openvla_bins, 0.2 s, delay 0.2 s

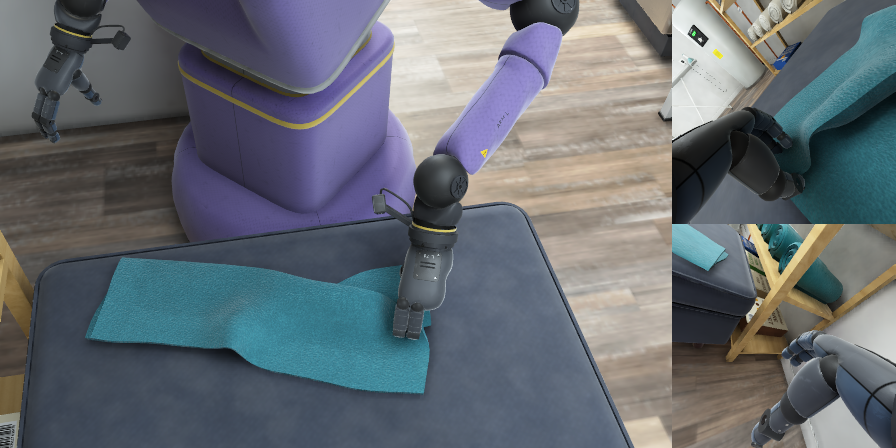R -445 -183 1222, -1 64 77, -57 63 -53, 83, tips 17 -11 104, 26 92 107, 7 92 107. L 102 129 1018, -1 65 76, 17 -75 64, 36, tips 17 -13 106, 26 -65 107, 7 -65 107. Camera 1341, 0 -64 -77

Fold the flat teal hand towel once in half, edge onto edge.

128 128 128 128 128 128 255 128 128 128 128 128 128 128 128 128 128 128 127 128 128 128 57 128 128 128 128 131 128 128 131 128
